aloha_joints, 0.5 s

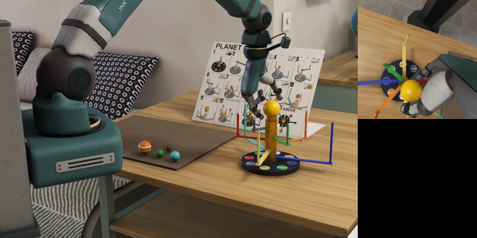R joints -14 37 89 54 -165, 621 118 993, 60 0 -80, -80 1 -60, 37, tips 15 11 125, 15 83 126, 7 44 74. Torso joints 677. Base. Camera -169 -1032 1372, 40 87 -29, 91 -42 -3
[-0.248, 0.651, 1.553, 0.934, -2.886, 0.39, 0.015, 0.011, 0.125, 0.015, 0.083, 0.126, 0.007, 0.044, 0.074, 0.677, 0.000, 0.000, 0.000]

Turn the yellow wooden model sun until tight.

[-0.246, 0.650, 1.557, 0.932, -2.932, 0.32, 0.015, 0.015, 0.125, 0.015, 0.078, 0.126, 0.007, 0.044, 0.074, 0.677, 0.000, 0.000, 0.000]
